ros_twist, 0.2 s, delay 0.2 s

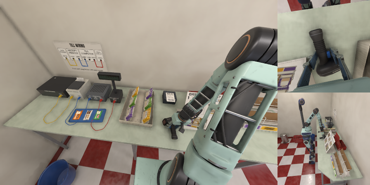R 359 -75 29, 10 11 -99, -9 99 10, 53. Base. Camera 2 144 726, 71 8 -70, 12 -99 0

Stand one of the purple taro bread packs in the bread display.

twist: {linear: {x: 0.000, y: 0.000, z: 0.000}, angular: {x: 0.00, y: 0.00, z: 0.00}}
gripper: {position: 0.072}
cmd_vel: {linear: {x: 0.000, y: 0.000}, angular: {z: 0.00}}
